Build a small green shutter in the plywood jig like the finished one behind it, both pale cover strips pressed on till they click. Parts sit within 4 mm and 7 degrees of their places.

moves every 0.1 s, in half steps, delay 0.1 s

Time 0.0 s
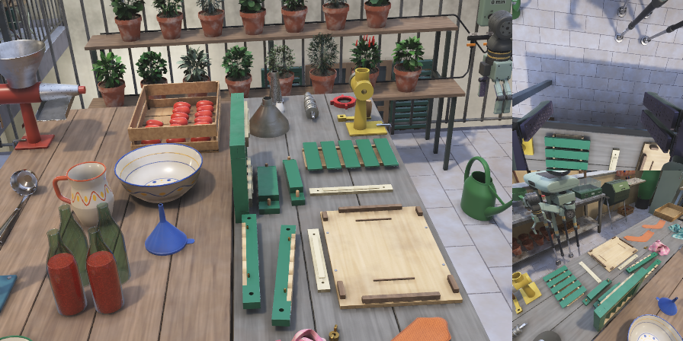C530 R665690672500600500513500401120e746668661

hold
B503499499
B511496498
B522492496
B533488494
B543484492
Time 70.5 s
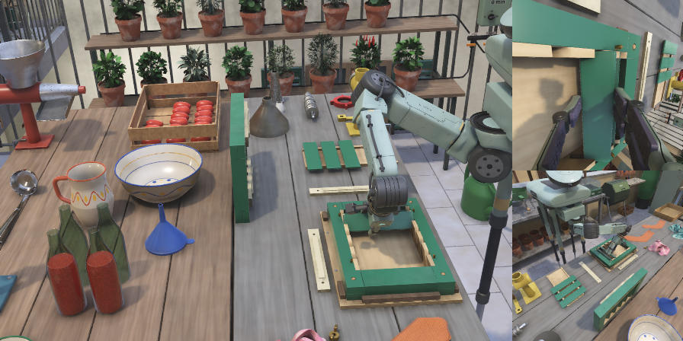C530 R562729579498577564498436577047e567658626

R499508490
R502506491
R502506493
R501504496
hold
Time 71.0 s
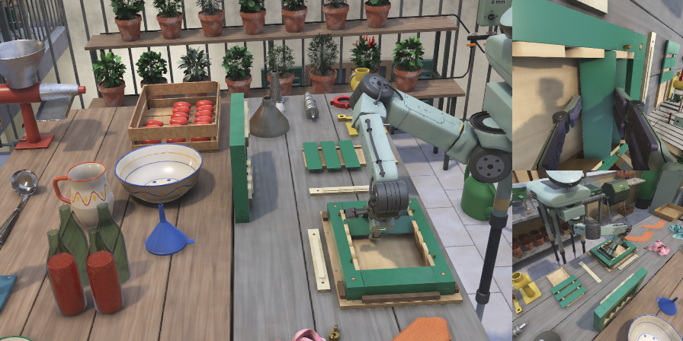C530 R562731577498577564498436577047e565659624

hold
hold
R500500500500500500510
R500500500500500500507
hold
hold
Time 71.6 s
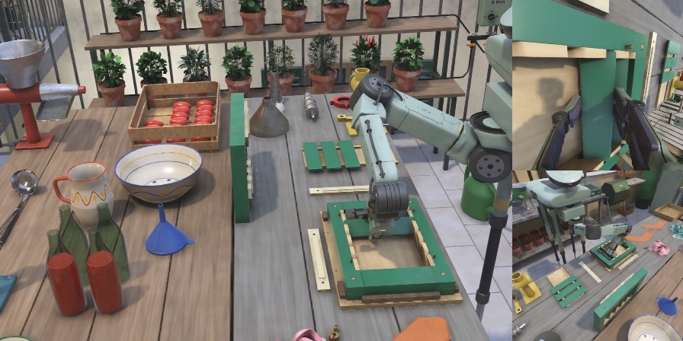C530 R562731576498577564498436577050e565659624

hold
hold
R501480483496500499500
R501458468492502500500
R502438470487506500500e517470501
R503434489484514501500e526466525
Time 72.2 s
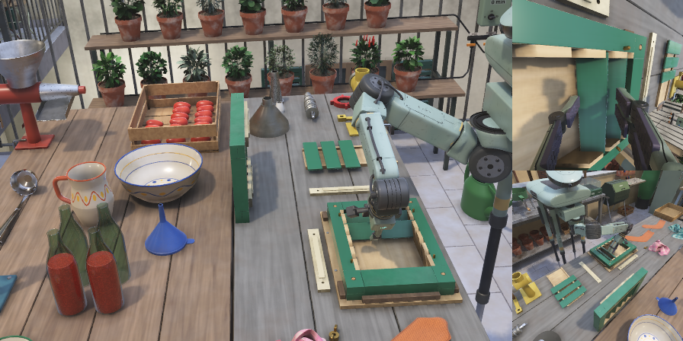C530 R562727573498579562498438579054e566658623

R503444524482524501500e533472561
R501460560482532501500e542482592
R499478588484534501500e552490612
R501488600484536503500e560498618
R503496606487536504500e568506615
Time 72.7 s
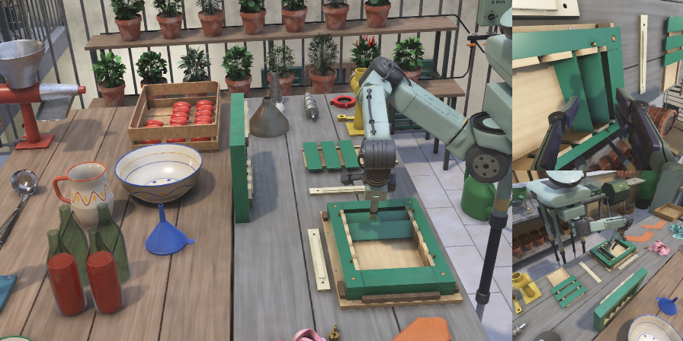C530 R562715582509587548517451586054e575652640

R500500613489536503500e578510612
R500502613489536503500e583516602
R501500615489538505500e590520598
R500500611490536507500e590522586
R500500611490536507500e593524574
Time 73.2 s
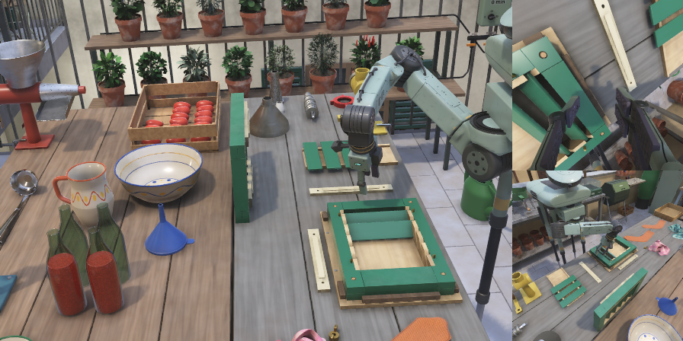C530 R563714613519593531549464580054e600657673

R498502613490536507500e597526567
R500500613492536507500e594526555
R500500611492536509500e589526546
R498500613493536511500e587526539
R498502613493536511500e583526532
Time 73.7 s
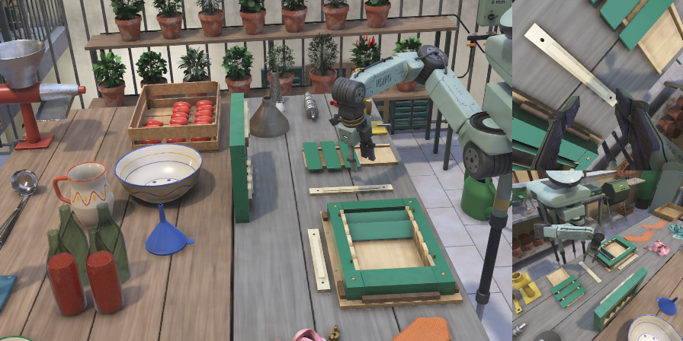C530 R562714639520597517572474565054e620662685

R499500609495536510500e571522522
R498500613495536512500e570522519
R498500611496536514500e563522515
R498502611496536514500e555520511
R499504609497536511500e546518507
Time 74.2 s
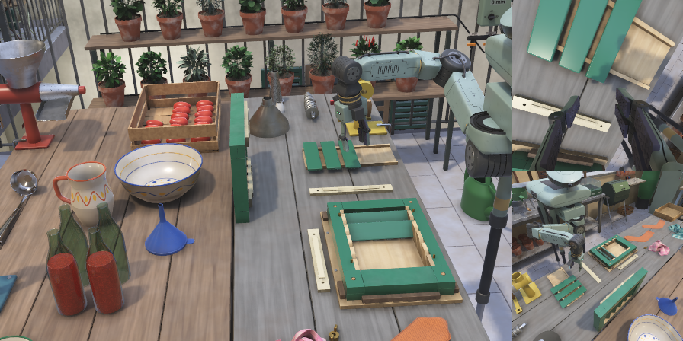C530 R562714668513599505591486539054e639669692

R500510611498534513500e540520507
R498518605500532513500e531524507
R498534592499530511500e525526507
R496552578501526510500
R497556551502516508500
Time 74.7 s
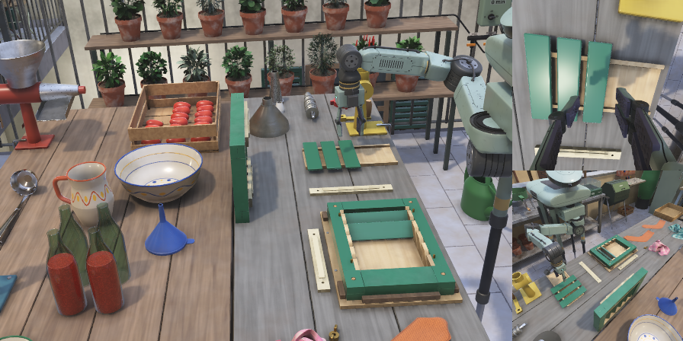C530 R562720697502600499600498508054e650677694

R499550523501508504500
R498530507
hold
R499500498
hold
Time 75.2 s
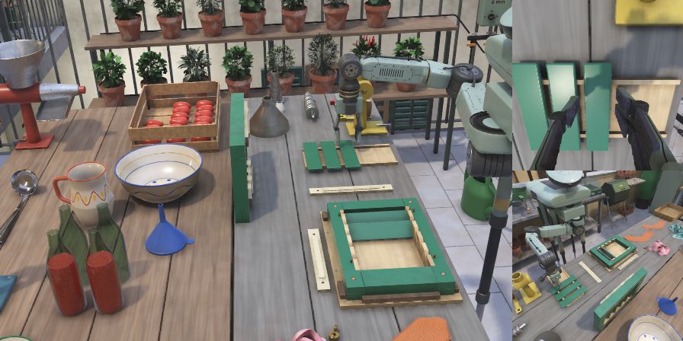C530 R562728702500600499600500502054e651681695

R499502496
R501512489
R504524480
R504530480e511508501
R502528487
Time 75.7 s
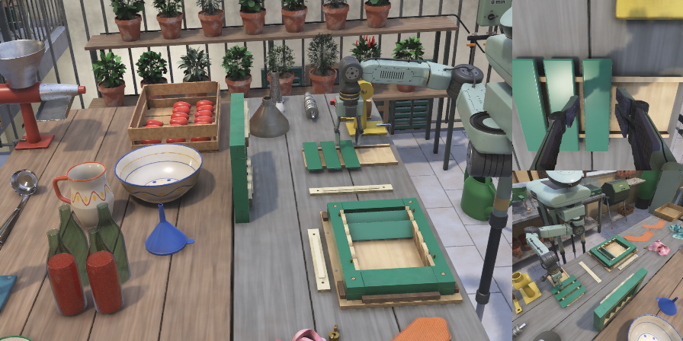C530 R562730700500600500600500502054e652682695

R501524496
R499520498
R500512500
hold
hold
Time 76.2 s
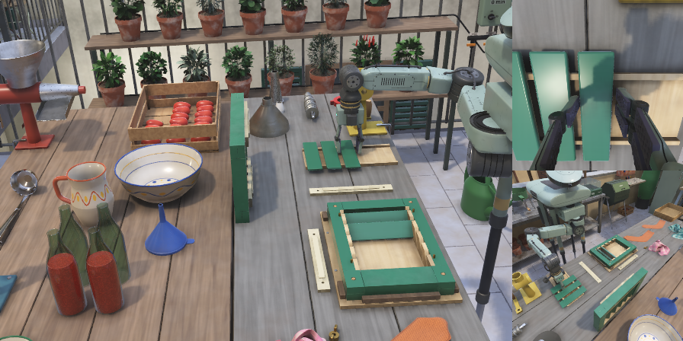C530 R562736698500600500600500502054e652684695

R499500498500500500485
hold
hold
hold
hold
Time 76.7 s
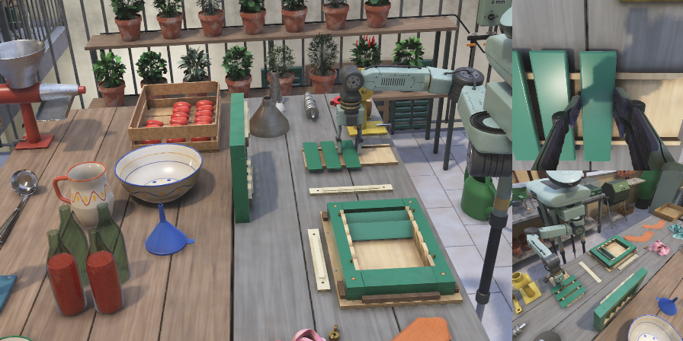C530 R562736698500600500600500502047e652684695

hold
hold
hold
R501474502500500500490
R499446498500498500500
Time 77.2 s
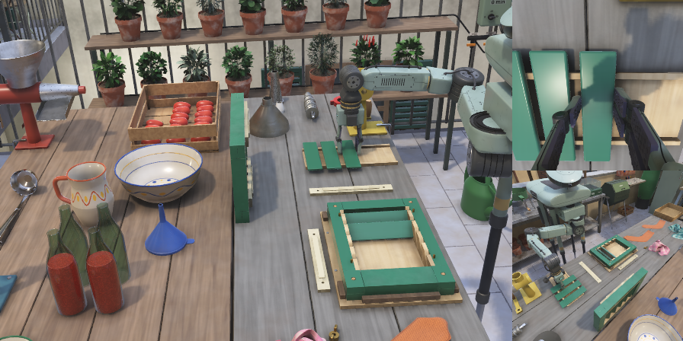C530 R562736698500600500600500502047e652684695

R499424484501494498500e491458492
R500420465500488494500e484450490
R500434437502478491500e478454490
R501452414501470489500e470464490
R500474404502464487500e462472493
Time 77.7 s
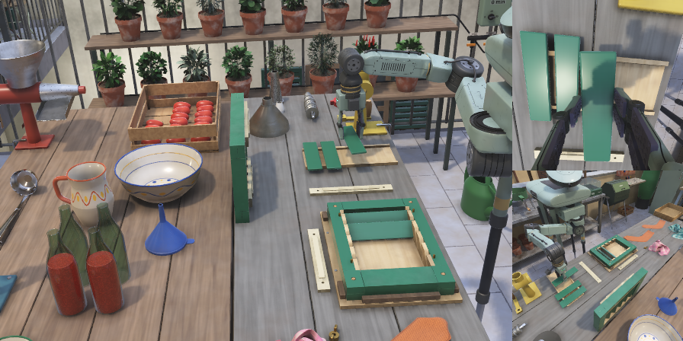C530 R562718689504600501599496514047e650675694

R500486402502464485500e457480494
R499494400502464487500e452482493
R500498402504466486500e447482491
R501500399504464486500e442480488
R500500402505464488500e437480485
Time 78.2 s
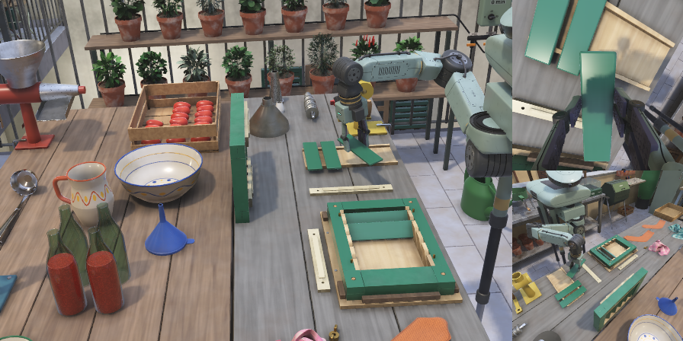C530 R563715663514599508589484544047e639669691

R500500402505464488500e434480482
R500500402507464489500e428478476
R500500402507464489500e422478469
R498500402508466491500e420476463
R500500402510466491500e416476456
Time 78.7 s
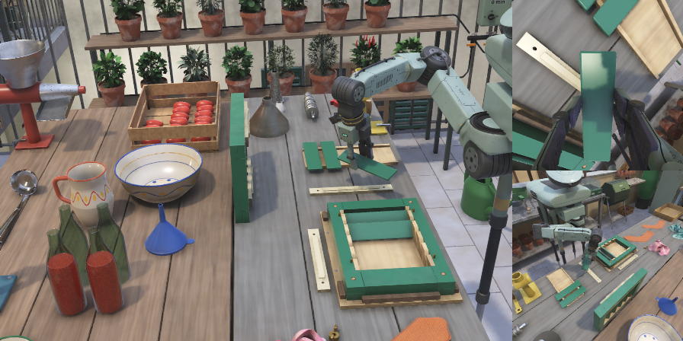C530 R562715635520596521566471569047e616662684

R500500402510466491500e414478449
R500498402510464491500e413478440
R497500401510464493500e413478432
R497500401511464495500e415480425
R499500400511464495500e417482418
